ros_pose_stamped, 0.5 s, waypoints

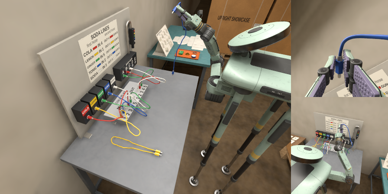R 578 -42 686, 74 35 57, 65 -59 -48, 15. Base. Camera 170 938 915, 41 -62 -66, -84 -55 -1
pose: {position: {x: 0.5776, y: -0.0423, z: 0.6855}, orientation: {x: -0.460, y: 0.041, z: -0.765, w: 0.449}}
gripper: {position: 0.0149}
base: {forward: 0.0000, left: 0.0000, turn_left: 0.000}

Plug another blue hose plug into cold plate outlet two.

pose: {position: {x: 0.5776, y: -0.0422, z: 0.6857}, orientation: {x: -0.460, y: 0.040, z: -0.765, w: 0.449}}
gripper: {position: 0.0005}
base: {forward: -0.0019, left: -0.0152, turn_left: 0.000}
